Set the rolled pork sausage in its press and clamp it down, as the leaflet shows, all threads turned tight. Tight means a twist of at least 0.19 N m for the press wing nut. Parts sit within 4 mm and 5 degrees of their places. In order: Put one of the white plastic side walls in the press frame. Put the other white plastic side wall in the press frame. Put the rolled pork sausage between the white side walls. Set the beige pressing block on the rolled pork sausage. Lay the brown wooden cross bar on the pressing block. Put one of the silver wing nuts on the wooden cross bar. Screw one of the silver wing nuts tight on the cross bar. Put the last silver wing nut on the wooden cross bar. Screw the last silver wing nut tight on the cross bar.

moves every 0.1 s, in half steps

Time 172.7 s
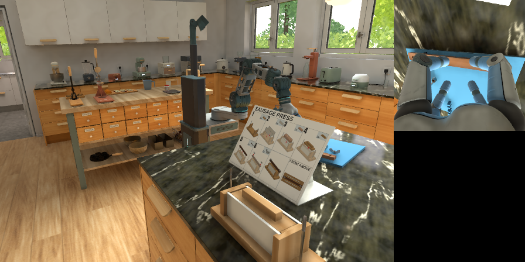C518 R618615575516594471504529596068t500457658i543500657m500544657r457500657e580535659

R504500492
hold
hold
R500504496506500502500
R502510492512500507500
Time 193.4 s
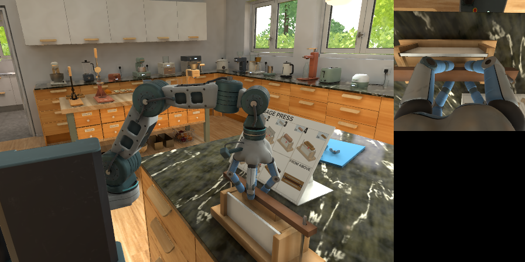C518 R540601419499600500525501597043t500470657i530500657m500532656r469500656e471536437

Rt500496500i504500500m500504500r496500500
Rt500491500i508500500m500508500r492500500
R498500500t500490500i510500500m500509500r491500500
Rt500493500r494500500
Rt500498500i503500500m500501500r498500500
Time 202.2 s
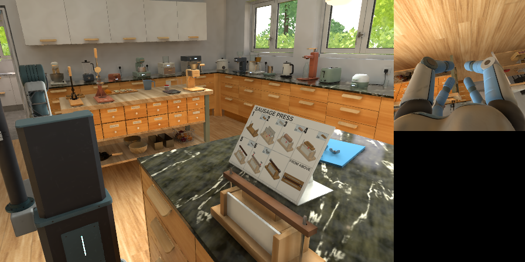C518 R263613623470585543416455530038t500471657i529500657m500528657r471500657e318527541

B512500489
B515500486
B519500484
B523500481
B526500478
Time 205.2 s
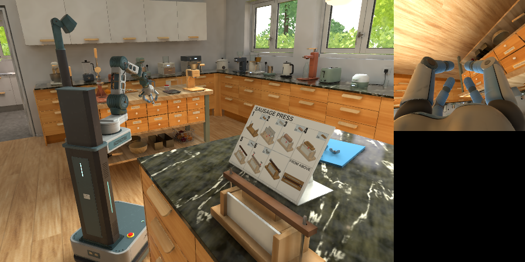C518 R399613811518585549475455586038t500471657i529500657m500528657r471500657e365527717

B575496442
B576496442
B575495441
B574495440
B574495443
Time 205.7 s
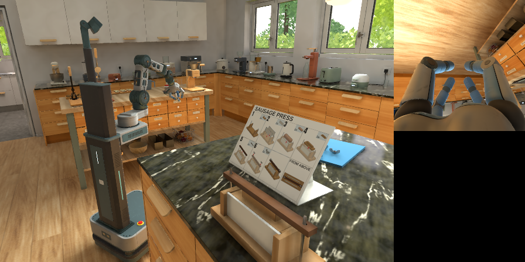C518 R454613831528585544496455589038t500471657i529500657m500528657r471500657e399527748

B573496445
B571496445
B570496444
B569496445
B567496447
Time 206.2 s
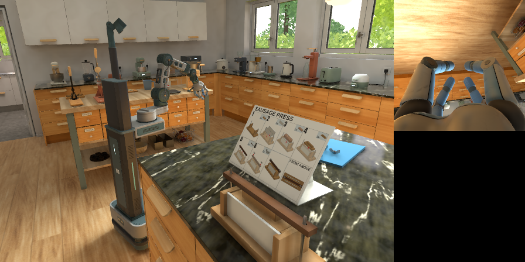C518 R509613838537585537515455588038t500471657i529500657m500528657r471500657e437527769

B565496449
B564496452
B562497454
B559497456
B556497457
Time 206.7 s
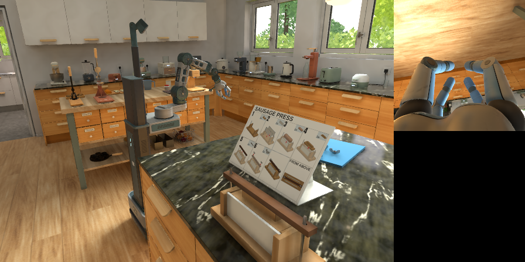C518 R558613834544585529532455584038t500471657i529500657m500528657r471500657e474527780

B554497460
B552498463
B549498465
B546498466
B543499469
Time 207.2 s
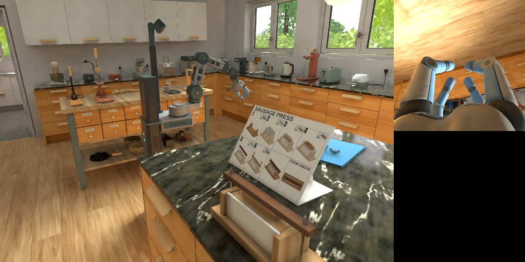C518 R597613823548585522545455578038t500471657i529500657m500528657r471500657e505527783

B540499473
R498498502 B537499474
B534499475
R500500500 B530499479
B527500482
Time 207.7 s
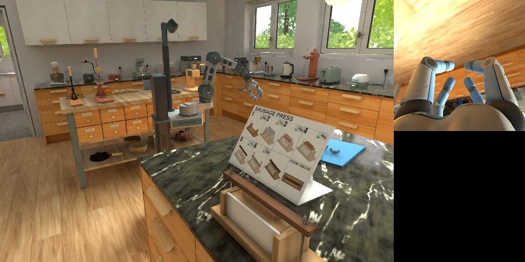C518 R623613813550585516553455572038t500471657i529500657m500528657r471500657e528527783

R498498502 B524500485
B520500486
B516500487
B513500490
B510500492
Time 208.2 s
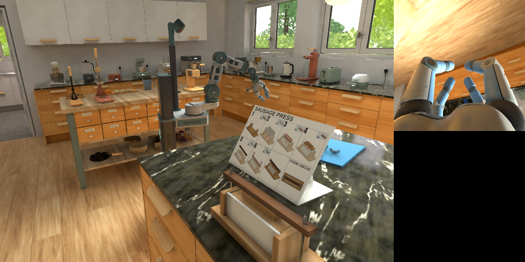C518 R635613808550585514556455570038t500471657i529500657m500528657r471500657e539527783

B506500494
hold
B502500493
B506500487
B510500479
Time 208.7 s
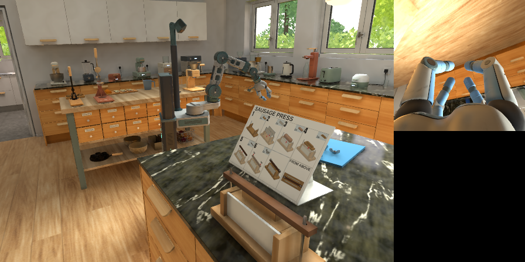C518 R639612805551585513558455568038t500471657i529500657m500528657r471500657e542527782

R502502496 B514500472
B519500465
B523499459
B526499453
R502502498 B529499447
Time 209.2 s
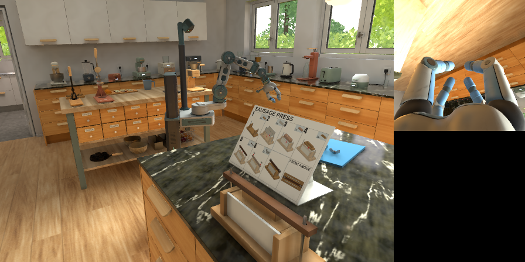C518 R655613781552585505567455559038t500471657i529500657m500528657r471500657e556527773

B533499442
B536498434
B538498429
B539497425
R498498498 B541497423
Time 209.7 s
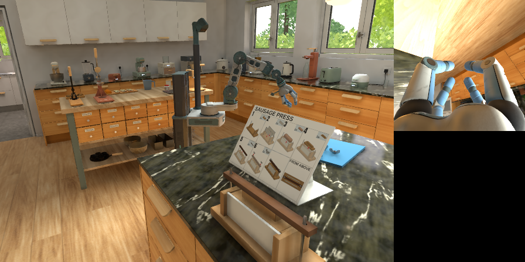C518 R675613737552585492580455540038t500471657i529500657m500528657r471500657e577527754

B543497420
R500500498 B544497420
B544496418
B544496418
B544496420
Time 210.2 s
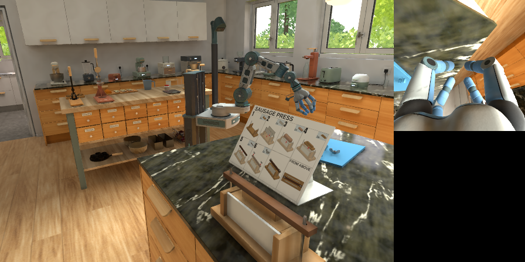C518 R682613677547585476588455513038t500471657i529500657m500528657r471500657e594527724

B543497422
B542497424
B540497426
B538497429
B535497435
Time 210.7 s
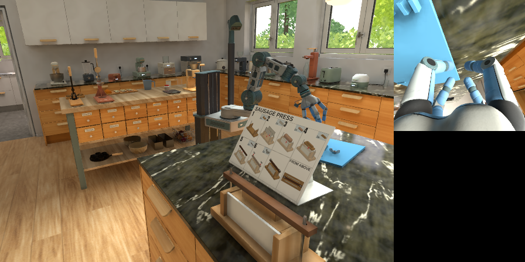C518 R672613622538585464589455488038t500471657i529500657m500528657r471500657e601527692

B532497441
R500500502 B529498447
B526498454
B523498460
R500498502 B519499466
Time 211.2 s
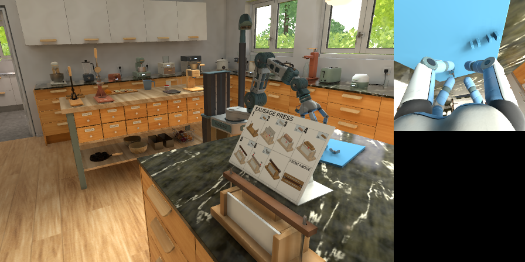C518 R656613587530585457584455470038t500471657i529500657m500528657r471500657e601527669

B514499475
B510499482
R502498502 B506499488
R502500500
hold
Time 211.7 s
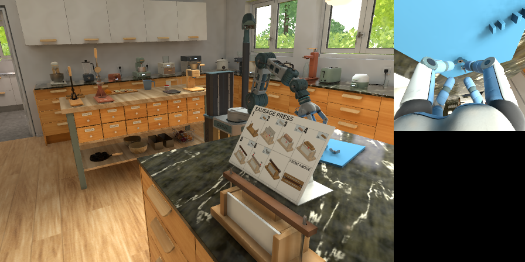C518 R651613577527585456582455465038t500471657i529500657m500528657r471500657e601527663

hold
hold
hold
hold
hold
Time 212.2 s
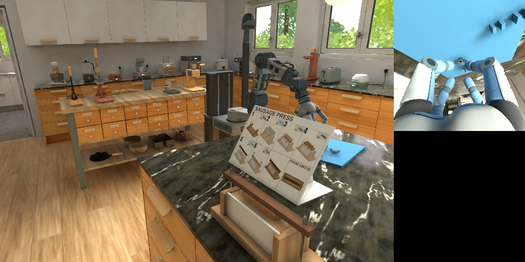C518 R651613577527585455582455465038t500471657i529500657m500528657r471500657e600527663

hold
hold
hold
R504504494506500504500 B500500500
R509510486512500507500
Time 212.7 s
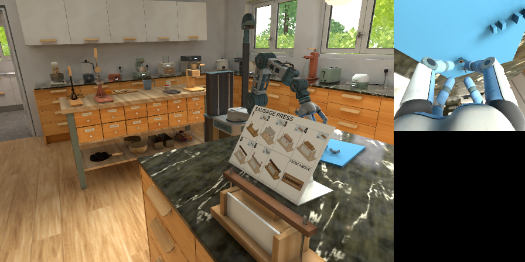C518 R651613576526587457583458464038t500471657i529500657m500528657r471500657e601527662

R515518477521500513500
R519520475527500517500
R521520473531500519500
R519520473531502519500
R517522473531502519500
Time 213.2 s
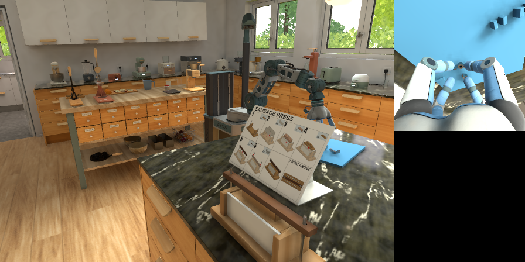C518 R655619570511598482588482455038t500471657i529500657m500529657r471500657e611537644

R517524475531500519500
R517530479527500515500
R513536483520500511500
R506536490510500506500
R502534496t500505500i494500500m500495500r506500500
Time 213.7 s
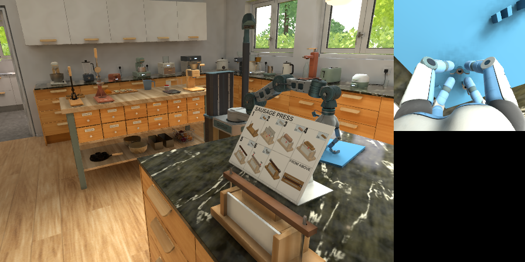C518 R658627567499600500588501453038t500471657i529500657m500528657r471500657e620557628

R500526498t500511500i488500500m500489500r512500500
R500518498t500511500i488500500m500488500r512500500
R500508500t500502499i496500498m500496498r504500498
Rt500506498i491500496m500490496r510500496
Rt500509495i485500492m500485492r515500492
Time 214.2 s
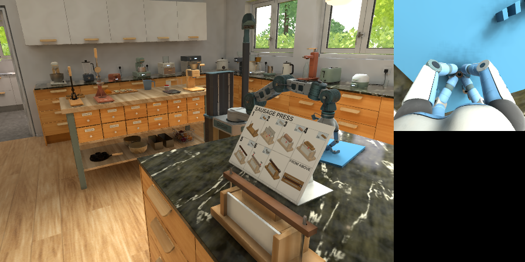C518 R658630567500600500588500453016t500482656i517500656m500517656r483500656e620557627

Rt500511495i483500492m500483492r517500492
hold
hold
Rt500508496
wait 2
R492490502500502498500
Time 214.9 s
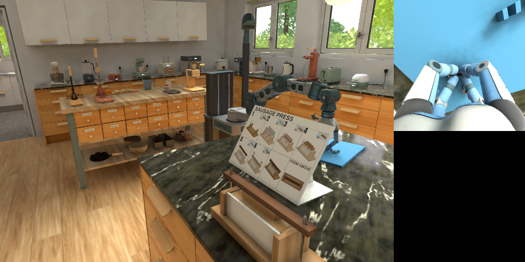C518 R658630566500600500588500453014t500483656i516500656m500516656r484500656e620557627

R480476505496504498500
R449462512490510496500
R423454520486516491500
R403456526481520487500
R393464529477522487500
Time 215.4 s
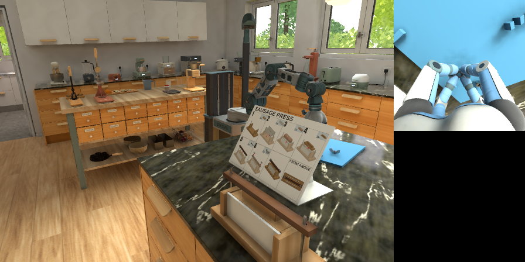C518 R644622570506599489583489445014t500483656i516500656m500516656r484500656e608539639

R390472533474522489500
R390474535472522491500
R388476533472522493500
R388478533474522493500
R390480531478522495500
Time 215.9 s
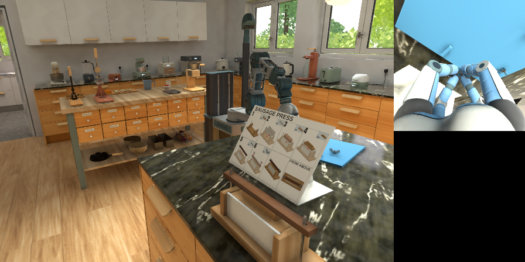C518 R615614577510592462568466436014t500483656i516500656m500516656r484500656e591526666

R390480531484524499500
R393480529490524502500
R393480529496522504500e489504556
R391480527500522506500
R393480527504524506500
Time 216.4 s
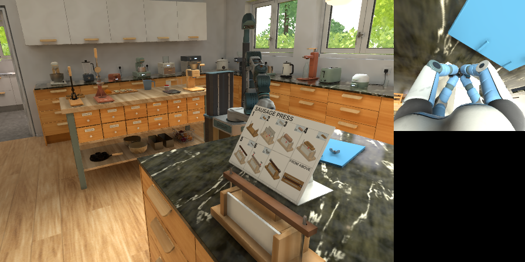C518 R586609585501588452555459427014t500483656i516500656m500516656r484500656e585526684

R393482527504524504500
R391482527504524504500
R391480527504524506500
R391480527504524506500
R391482527504524504500
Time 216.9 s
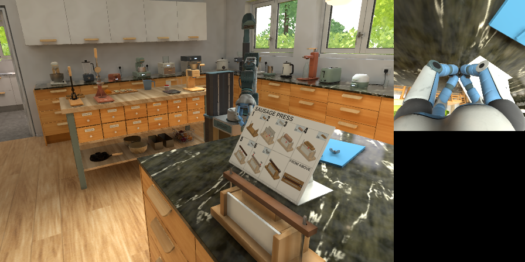C518 R557604593487589456539463416014t500483656i516500656m500516656r484500656e584528689

R391482525504524504500
R391482525504522504500
R393482527502522504500
R391482527502524504500
R391480527502524504500
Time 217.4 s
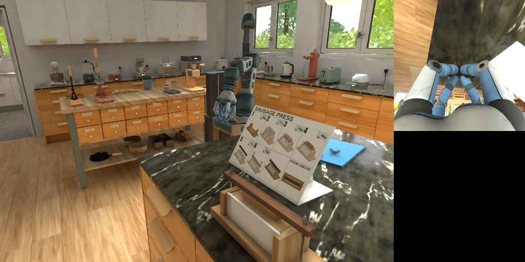C518 R529599600476589461522466408014t500483656i516500656m500516656r484500656e582528686

R391480525502524504500
R391482527502524504500
R391482527500522504500
R393480527500522504500
R391480527500522502500
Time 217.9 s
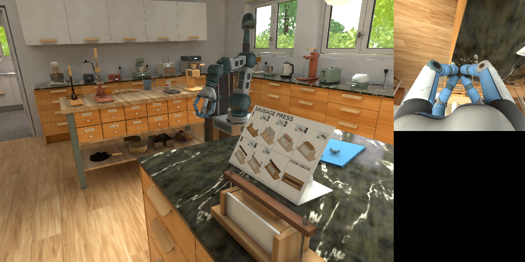C518 R500594608466589468503467405014t500483656i516500656m500516656r484500656e573527678

R391480527498522502500
R391480527498522504500
R393480527498522504500t500507497i484500491r516500491
R395480525498522502500
R397480525496520502500
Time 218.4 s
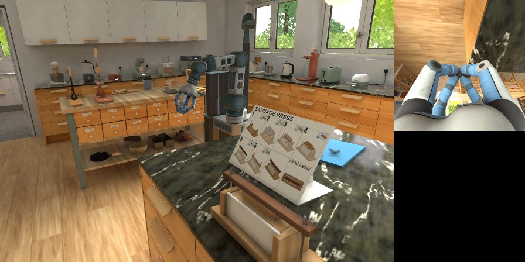C518 R471589615460588475485466407014t500483656i516500656m500516656r484500656e558525670

R417484520496516502500
R445488514498512502500
R474494507
hold
R500498500498500502500
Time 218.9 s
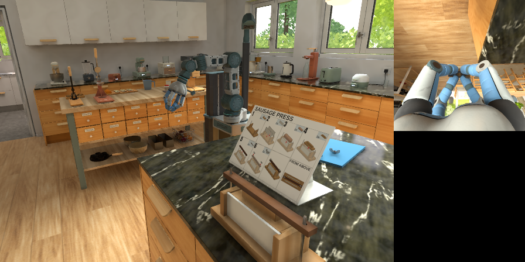C518 R458586619457587477477465409014t500483656i516500656m500516656r484500656e549525668

hold
hold
B499500502
B498500506
B495500513
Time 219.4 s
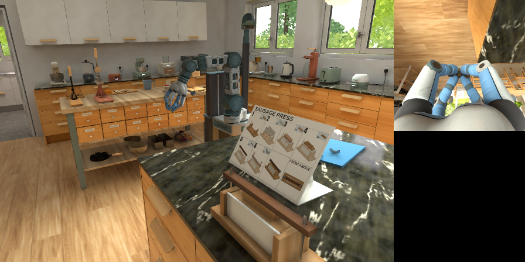C518 R458586618457587476478464409014t500483656i516500656m500516656r484500656e550525668

B492500521
B490500528
R502500500 B488500534
B485499541
B482499547
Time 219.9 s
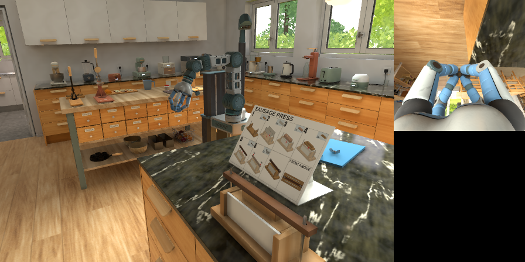C518 R468586612460587471488464407014t500483656i516500656m500516656r484500656e553525673

B480499551
R500500500 B479499556
B477499562
B475498567
B474498571
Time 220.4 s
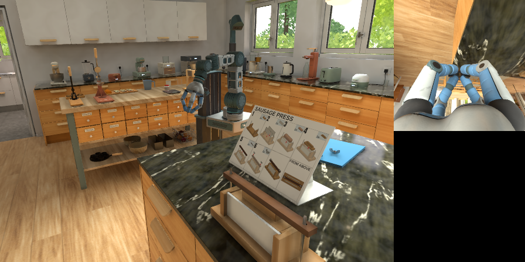C518 R488586605467587463509464407014t500483656i516500656m500516656r484500656e557525683

B472498573
B471498575
R500500500 B470498579
B470498582
B469497583
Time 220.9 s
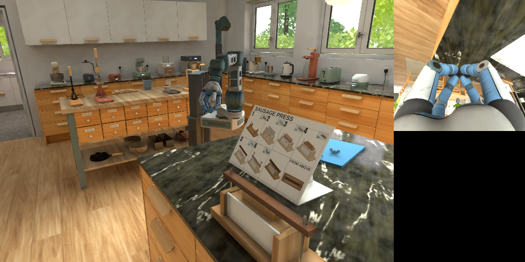C518 R515586602479587455536464414014t500483656i516500656m500516656r484500656e558525697

B469497584
B469497583
B470497581
B470497580
B470497578
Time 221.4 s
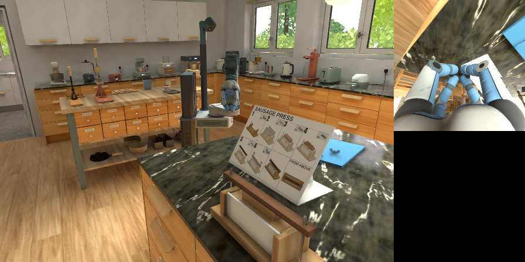C518 R545586608495587451562464430014t500483656i516500656m500516656r484500656e555525712

B471497576
B473497573
B474498569
B475498565
B477498562
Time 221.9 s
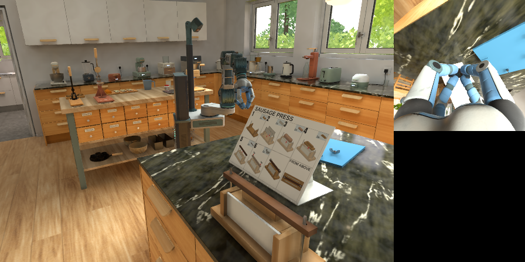C518 R567586620508587451578464449014t500483656i516500656m500516656r484500656e549525723

B479498557
R500500500 B481498551
B483498546
B485498540
B488499533
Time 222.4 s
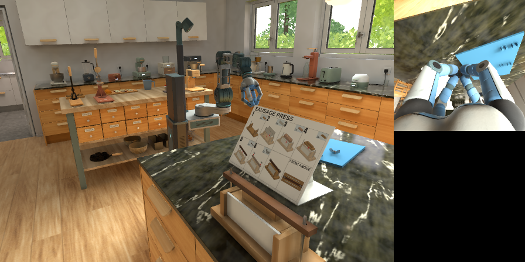C518 R580586633518587454587464466014t500483656i516500656m500516656r484500656e542525730

B491499526
R500498498 B493499520
B495499515
R498500498 B498499508
B497499505
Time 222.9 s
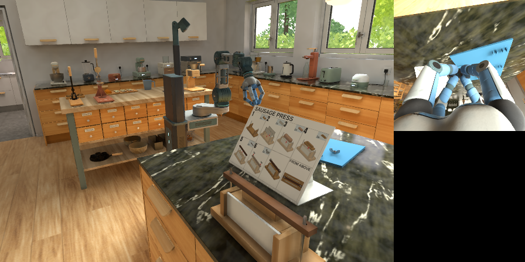C518 R583586637521587455589464471014t500483656i516500656m500516656r484500656e540525731

B493499505
B486499507
B479499507
B473499506
B467499505
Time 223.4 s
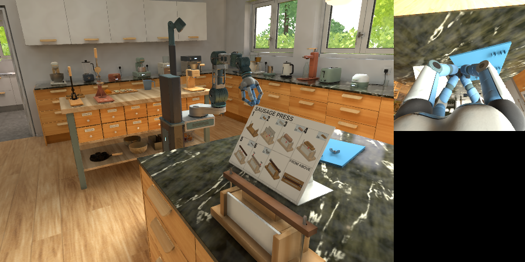C518 R581586637523587456590464475014t500483656i516500656m500516656r484500656e533525730

B461499507
B455500509
B450500511
B445500515
B441500519
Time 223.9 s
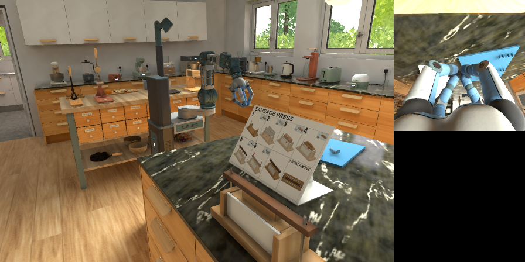C518 R565586631526587458591464481014t500483656i516500656m500516656r484500656e511525720

B437500521
R500500502 B434500523
B431500525
B430499527
B429499530
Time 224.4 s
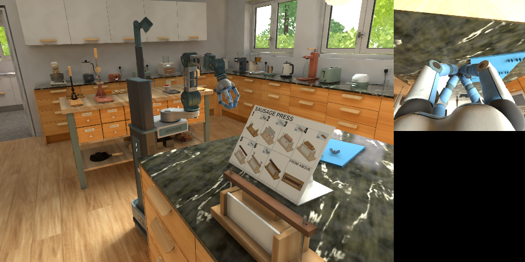C518 R544586621530587460593464490014t500483656i516500656m500516656r484500656e482525705

B428499530
B427499530
B428499531
B430499530
B432499530
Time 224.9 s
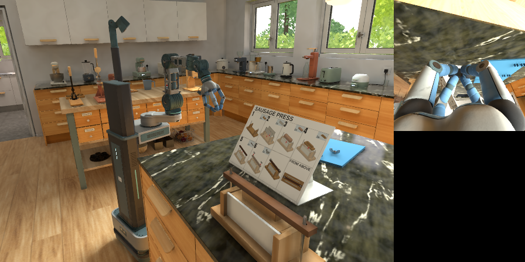C518 R523586609534587464593464501014t500483656i516500656m500516656r484500656e452525685

B434499529
B437499528
B441499526
B445499524
B450499521
